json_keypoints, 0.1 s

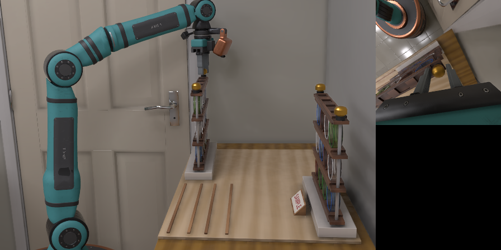R 487 362 324, 0 -1 -100, 11 99 -1, 37. Camera 1047 -1423 560, -32 92 -23, 95 33 -3
{"arm": {"points": [486.8, 363.1, 444.3, 483.7, 334.0, 324.5, 490.0, 390.9, 324.2]}}

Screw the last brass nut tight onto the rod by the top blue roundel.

{"arm": {"points": [486.6, 363.3, 444.0, 500.4, 337.5, 324.1, 473.3, 388.0, 323.8]}}
